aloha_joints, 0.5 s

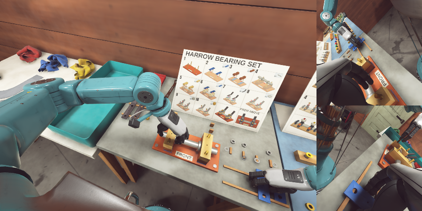R joints 47 70 -70 104 106 -53 -73, 354 -282 16, -1 0 -100, 0 100 0, 41, tips 15 19 124, 21 75 125, 4 75 125. L joints 65 40 -73 120 72 -70 -14, 366 76 114, 5 15 -99, -3 99 14, 47, tips 15 -16 124, 21 -77 125, 4 -77 125. Torso joints 351. Base. Camera 126 28 564, 61 24 -75, 36 -93 0
[1.129, 0.693, -1.266, 2.101, 1.261, -1.226, -0.253, 0.49, 0.015, -0.016, 0.124, 0.021, -0.077, 0.125, 0.004, -0.077, 0.125, 0.818, 1.214, -1.217, 1.818, 1.843, -0.925, -1.281, 0.43, 0.015, 0.019, 0.124, 0.021, 0.075, 0.125, 0.004, 0.075, 0.125, 0.351, 0.000, 0.000, 0.000]

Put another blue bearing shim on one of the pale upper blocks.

[1.129, 0.693, -1.266, 2.100, 1.261, -1.225, -0.253, 0.48, 0.015, -0.017, 0.124, 0.021, -0.078, 0.125, 0.004, -0.078, 0.125, 0.819, 1.215, -1.217, 1.818, 1.843, -0.925, -1.281, 0.31, 0.015, 0.022, 0.124, 0.021, 0.068, 0.125, 0.004, 0.068, 0.125, 0.351, 0.000, 0.000, 0.000]
